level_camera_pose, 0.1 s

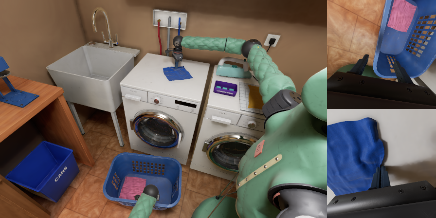R 129 686 1267, 0 100 0, -28 0 96, 2. L -29 1160 402, 4 98 19, 11 -20 97, 71. Camera 1549, 2 68 74, 100 -3 0
R532671567500600500472500596002 L493790351504598519511480597071

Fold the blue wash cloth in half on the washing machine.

R533666564500600500472500596000 L493790350504598520511480597071
